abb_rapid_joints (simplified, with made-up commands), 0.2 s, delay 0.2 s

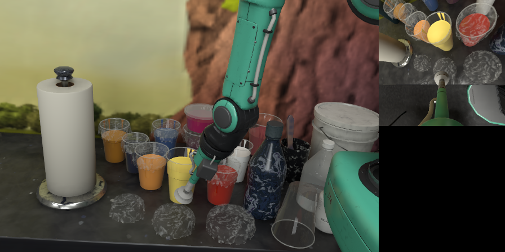R joints 48 33 18 123 0 -20 -135, 342 -311 109, 29 -33 -90, -95 -1 -31, 40. Torso joints 874. Camera 363 390 595, -3 -91 -40, -100 0 7
MoveAbsJ [47.9,32.6,18.4,122.6,0.0,-19.6,-135.3], v10, fine, tool0;
g_MoveTo 40.0;
Set_torso [874.0];

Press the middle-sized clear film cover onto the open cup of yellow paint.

MoveAbsJ [47.9,31.4,18.4,123.1,0.1,-18.9,-135.3], v30, fine, tool0;
Set_torso [856.9];
